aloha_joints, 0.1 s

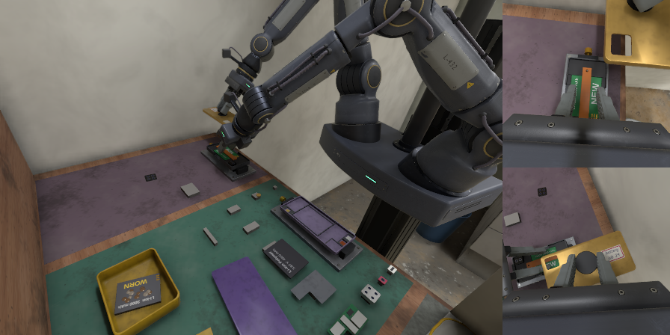R joints -6 18 -27 118 20 7 137, 490 -330 140, 56 0 -83, 0 -100 0, 32. L joints -43 69 -18 77 56 28 94, 511 -219 53, 15 -57 -81, -97 -26 0, 32. Torso joints 511. Base. Camera 736 410 423, -38 -75 -55, -91 40 9
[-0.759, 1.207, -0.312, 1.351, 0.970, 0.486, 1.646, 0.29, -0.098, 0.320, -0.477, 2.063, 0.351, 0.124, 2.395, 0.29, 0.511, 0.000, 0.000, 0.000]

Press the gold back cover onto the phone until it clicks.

[-0.777, 1.174, -0.333, 1.364, 0.955, 0.510, 1.672, 0.29, -0.098, 0.319, -0.477, 2.064, 0.351, 0.124, 2.395, 0.00, 0.511, 0.000, 0.000, 0.000]
